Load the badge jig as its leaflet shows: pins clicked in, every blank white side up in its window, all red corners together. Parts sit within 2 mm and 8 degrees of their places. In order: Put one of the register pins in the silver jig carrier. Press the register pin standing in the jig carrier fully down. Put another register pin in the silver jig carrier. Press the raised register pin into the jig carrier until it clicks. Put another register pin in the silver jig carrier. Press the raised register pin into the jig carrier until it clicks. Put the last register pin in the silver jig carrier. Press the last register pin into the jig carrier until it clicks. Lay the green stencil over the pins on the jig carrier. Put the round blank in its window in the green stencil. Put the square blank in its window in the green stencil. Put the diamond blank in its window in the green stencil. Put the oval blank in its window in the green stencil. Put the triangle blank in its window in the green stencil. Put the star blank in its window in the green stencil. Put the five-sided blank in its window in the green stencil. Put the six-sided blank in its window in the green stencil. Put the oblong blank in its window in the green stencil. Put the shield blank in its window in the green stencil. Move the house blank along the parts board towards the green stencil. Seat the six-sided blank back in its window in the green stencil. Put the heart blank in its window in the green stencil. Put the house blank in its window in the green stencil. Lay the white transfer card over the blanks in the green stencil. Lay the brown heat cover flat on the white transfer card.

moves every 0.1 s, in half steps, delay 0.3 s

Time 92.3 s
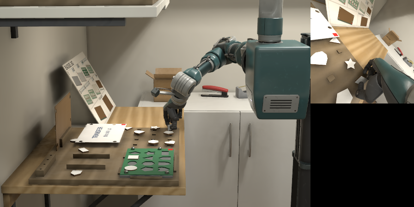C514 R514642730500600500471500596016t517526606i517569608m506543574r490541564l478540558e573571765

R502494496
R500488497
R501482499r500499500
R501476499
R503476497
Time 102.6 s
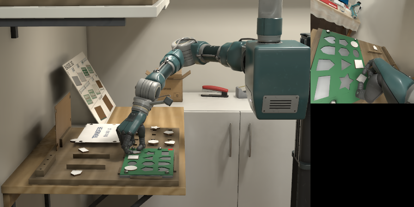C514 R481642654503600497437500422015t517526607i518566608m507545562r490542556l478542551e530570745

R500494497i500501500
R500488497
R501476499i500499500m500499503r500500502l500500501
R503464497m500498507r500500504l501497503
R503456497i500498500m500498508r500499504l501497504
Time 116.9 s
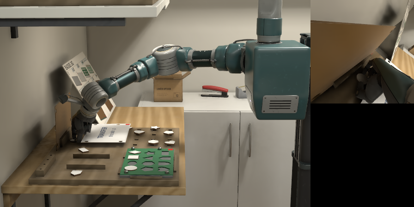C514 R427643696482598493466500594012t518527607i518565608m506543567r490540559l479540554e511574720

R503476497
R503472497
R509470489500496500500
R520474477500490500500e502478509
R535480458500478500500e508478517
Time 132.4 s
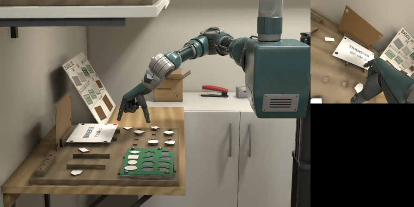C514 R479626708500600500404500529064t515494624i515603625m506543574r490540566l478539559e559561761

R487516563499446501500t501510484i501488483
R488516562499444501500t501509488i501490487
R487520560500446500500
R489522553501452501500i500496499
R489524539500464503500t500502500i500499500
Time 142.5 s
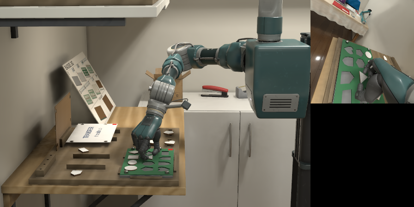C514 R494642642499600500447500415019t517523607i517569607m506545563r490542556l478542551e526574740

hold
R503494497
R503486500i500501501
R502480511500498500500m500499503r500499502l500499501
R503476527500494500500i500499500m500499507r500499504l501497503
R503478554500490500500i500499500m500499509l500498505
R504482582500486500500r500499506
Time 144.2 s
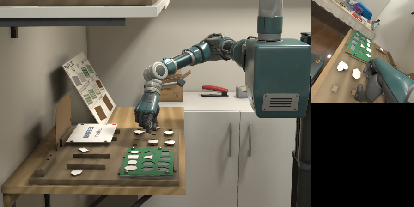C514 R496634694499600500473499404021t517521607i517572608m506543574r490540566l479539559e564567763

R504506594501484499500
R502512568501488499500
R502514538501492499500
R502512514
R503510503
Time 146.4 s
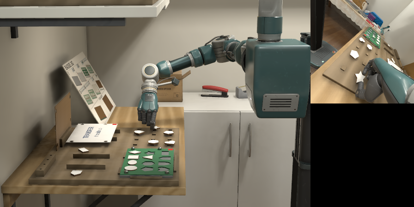C514 R496642730499600500494500400012t517527606i518566607m506544573r490540565l479539559e571569764

hold
hold
Rt500503500i500498501
Rt500505500i500496501
Ri500495500
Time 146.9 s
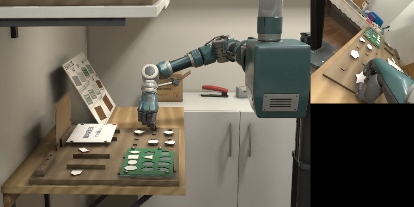C514 R496642730499600500494500400015t517526607i518568607m506543574r490540566l478539559e571570764

Rt500501500i500497500
Rt500500499i500499499m500500499
Rt500502498i500498498m500500497r500500498l501500498
Rr500500497l501500497
Rt501504499i501496499m500500497
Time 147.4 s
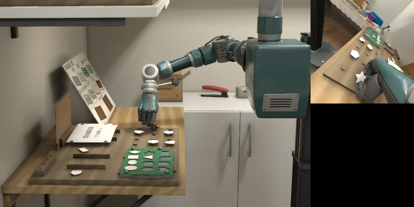C514 R497642731499600500494500400010t517529607i518564608m506543574r490540566l478539559e571569764

Rm500500497r500500497l500500497
Rm500500497r500500497
Rt500503500i500498500m500500497r500501498l500501498
hold
Rr500501499
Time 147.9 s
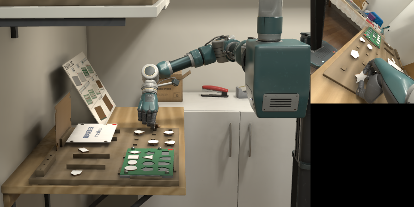C514 R496642730499600500494500400006t517531605i518561606m506544570r490540563l479539556e571569764

hold
Rt500501500i500499500
Rt500499500i500501500r500499500
Rt500498500i500502500
Rt500497500i500503499
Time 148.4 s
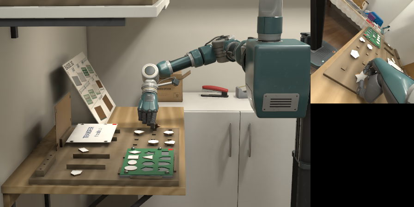C514 R496642731499600500494500400004t517532606i518560607m506543567r490541560l479540554e571569764

Rt500496501i500503500
Rt500494502i500506500m500500502r500500501l500499501
Rt500494502i499505501m500500504r500500503l500499502
Rt500497500m500500505l500499504
Rt500500499m500500505r499501503
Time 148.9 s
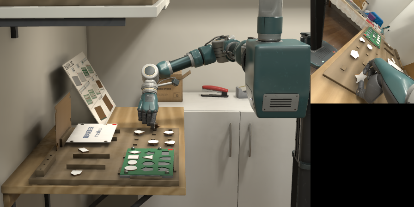C514 R496642730499600500494500400009t517529606i518563607m506543567r491540560l479540554e571569764

Ri500501500r500500502
R501496499i500501500r500500502l500500502
R501494499r500500502
R501486499
R503480497
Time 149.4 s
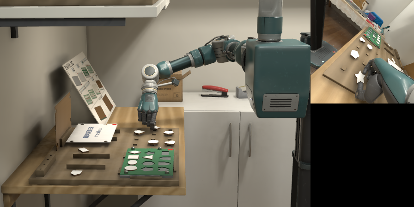C514 R496642730499600500494500400016t517525607i517568608m506543573r490540564l478539558e571570764

R502476496
R500476497
R501480499
R503486497
hold
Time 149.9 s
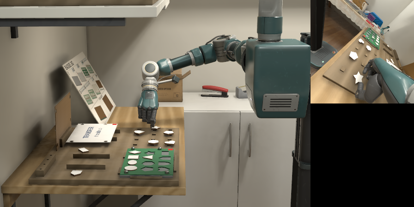C514 R497639730499600500494500400016t517525606i517568608m506543574r490540566l478539560e572569765

hold
R501498499
hold
hold
R501494499
R501488499
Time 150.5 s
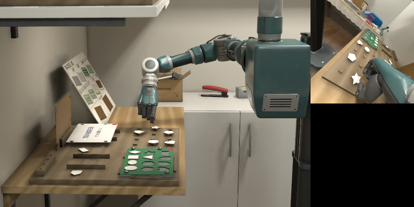C514 R496636730499600500494500400016t517525606i517568608m506543574r490540566l478539560e572569765

R503486497500496500500
R504490496500490500500
R502498496500486500500e483494499
R502506496500484500500
R502510496500486500500
R504512496501490499500
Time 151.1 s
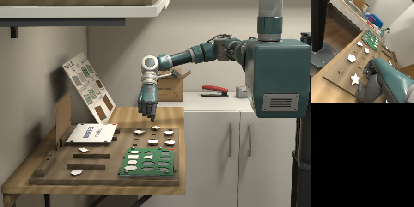C514 R497634730499600500497500400016t517525606i517568608m506543574r490540566l478539560e572568765

hold
R503502497500498500500
hold
hold
hold
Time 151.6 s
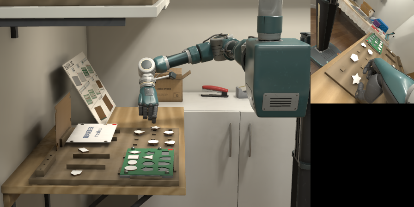C514 R497636730499600500507500400016t517525606i517568608m506543574r490540566l478539560e569568764

R503506497
R504516499500498500500
R504522499
R501524499
R501518499
R503510497
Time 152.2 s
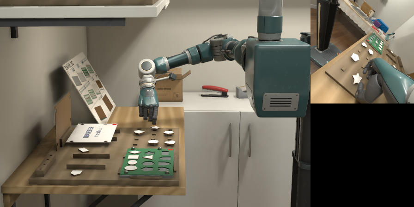C514 R497638730499600500508500400016t517525606i517568608m506543574r490540566l478539560e568568764

R503504497
hold
hold
hold
hold
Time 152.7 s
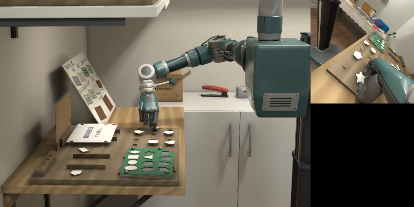C514 R497642730499600500508500400016t517525606i517568608m506543574r490540566l478539560e567569764

hold
R501496499
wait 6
Rt500505500i500495500
hold
hold
Rt500502500i500496500
R500500497t500499500i500499500
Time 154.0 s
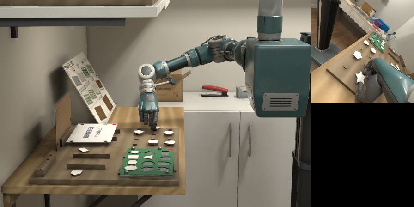C514 R497642730499600500508500400015t517526606i517568608m506543574r490540566l478539560e567569764

Rt500499499i500498499l501500499
Rt500502498i501496498m500500497r500500497l501500497
hold
R503498497t500502499m500500497r500500497
Rm500500497r500500497l500500498
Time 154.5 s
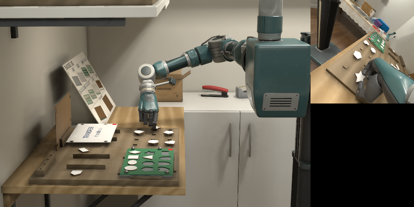C514 R497642730499600500508500400010t517529606i518563608m506543574r490540566l478539560e567569764

Rm500500497l500501498
Rm500500497r500501498
hold
R501496499
R501494499
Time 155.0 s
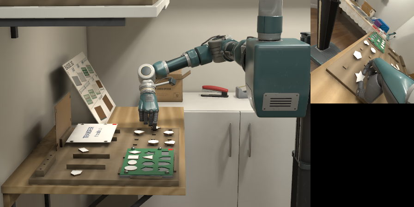C514 R497642730499600500508500400009t518529606i518563608m506543568r490540561l479540555e567569764

R502486496
R502476490501498501500
R503470473501496501500
R500470449500492500500
R497476422500486500500
R496486396500480500500
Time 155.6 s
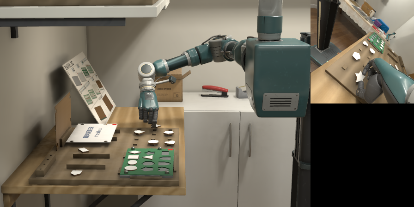C514 R497639729499600500509500400009t518529606i518563608m506543567r490541561l479540555e568569764

R495494378500478500500e436494482
R494496371499476499500e422492473
R496496369500476500500t500502499r500501499l500500499e420496467
R497498371500476500500m500501499r500501498e414500459
R497498371500476500500t500503499i501495498m500501498l500501498e413502452
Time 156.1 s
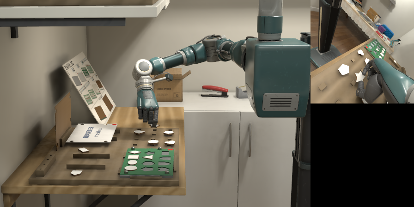C514 R496635708499600500523500403009t518529606i518563608m506543567r490541561l479540555e559568761

R496498369499476501500t500502499r499501498e408502440
R495502375499478501500t500503498
R496504388500480500500t500504498m500500498r500501498l500501499
R498510411499484499500i501494498l500501498
R500516438499488501500e459512454
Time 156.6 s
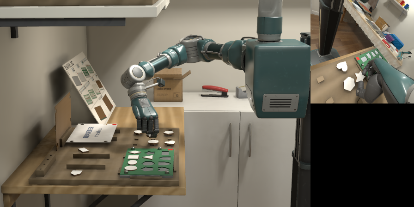C514 R494634673499600500544501410010t518529607i518563608m506544566r490542559l478541553e535567749

R500516465499494501500t500505497i501493497m500501499r500500499e477506475
R502514485
R502510496
hold
hold
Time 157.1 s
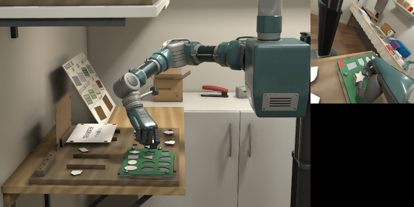C514 R493637652499600500555500417010t518529607i518563608m506545564r490543557l478542551e520570735

hold
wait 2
R501502499500498500500
R501506499
R500508497500498500500
R500508494
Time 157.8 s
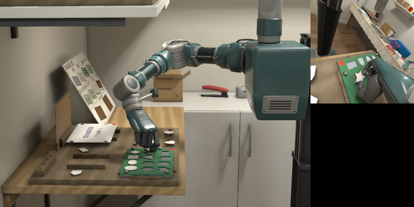C514 R493639652500600500555500417010t518529607i518563608m506545563r490543556l478542551e520570735

R502508496501498501500
R500506497
R501504499
hold
hold
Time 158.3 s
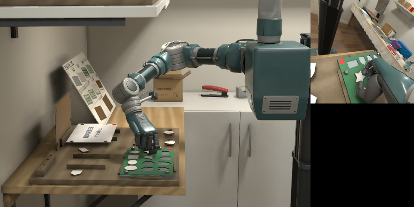C514 R492641652499600500557501418010t518529607i518563608m506545563r490543556l478542551e519572734

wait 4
Rt500503499i500496499
Rt500500499i500499500
Rt500499500i500501500
Rt500498500i500502500
Rt500497501i500503500
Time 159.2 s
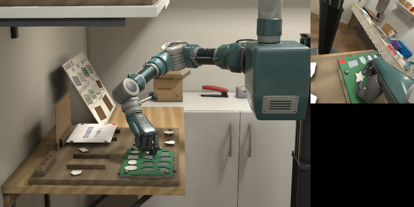C514 R492641652499600500557501418010t518529607i518563608m506545563r490543556l478542551e519572734

Rt500497500i500504500m500499504r500498502l500499501
Rr500499504l500500502
Rm500499504
Ri499501500r500500502l500500501
Rl500499501
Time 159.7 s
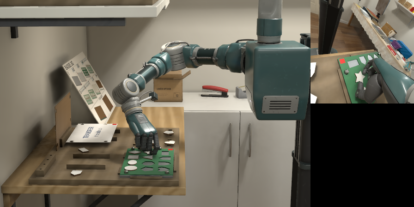C514 R492641652499600500557501418015t518526607i518566608m506545565r490542557l478542552e519572734

R503494497
R503486500
R505478512m500500502r500500502l501500502
R511474530500502500500m500500504
R521476559500504500500m500500505l501498503
R529480587500504500500r500500502l501498503e563486564
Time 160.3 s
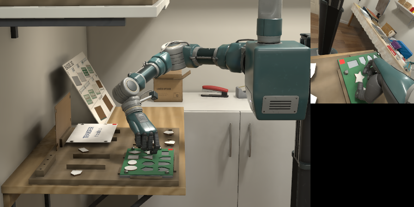C514 R492640652499600500557501418016t518525607i517568608m506544568r490541560l478541554e520571734

R536484605500506500500m500500503e581486572
R538488617500508500500r500500502l500500502e594492572
R539490621501506499500t499501500r500500502e601498565
R540490622501506499500l500500502e602500556
R539492618501506499500r500499501e600502545
